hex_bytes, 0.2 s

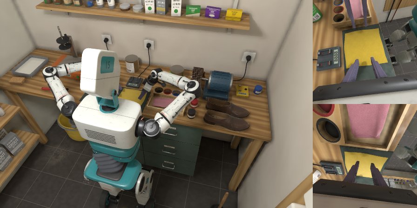R -135 1087 1138, -46 88 15, -31 0 -95, 45. L -305 1087 1192, 45 88 -15, -31 0 -95, 46. Base. Camera 1149, -2 72 69, 100 3 0

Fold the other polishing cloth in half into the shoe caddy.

8438018697F98007F4A6F7CA80B8668078007F4A2F800800800
